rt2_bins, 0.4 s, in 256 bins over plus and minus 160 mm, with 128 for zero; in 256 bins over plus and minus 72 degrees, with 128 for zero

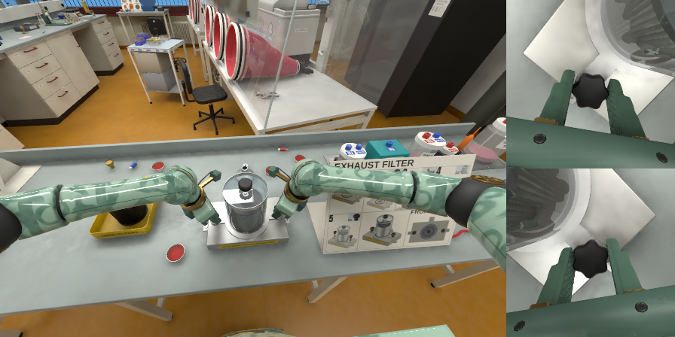R 450 -122 76, 17 25 -95, 83 -55 0, 34. L 449 88 78, 14 -26 -96, -87 -48 0, 34. Base. Camera 125 -8 618, 69 -7 -72, -9 -100 0

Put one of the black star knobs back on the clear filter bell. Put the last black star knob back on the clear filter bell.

0 131 136 129 128 129 123 142 128 120 129 128 128 103 141 128 128 128
